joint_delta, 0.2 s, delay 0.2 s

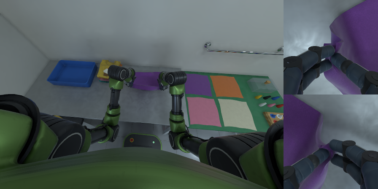R joints -12 5 128 14 -89 161, 507 -105 160, 12 1 -99, -81 -57 -10, 0, tips 0 -11 146, 12 6 147, -12 6 146. L joints -10 6 129 14 -92 160, 505 122 172, 12 0 -99, 82 -57 10, 0, tips 0 9 145, 12 -3 146, -12 -4 147. Torso joints 598. Base. Head 5 62. Camera 97 6 784, 47 4 -88, 9 -100 0

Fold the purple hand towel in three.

R496469503500506503499t500518492i500487494m500488495 L497471501503499502500t500483492i500512494m500513494 B500500500
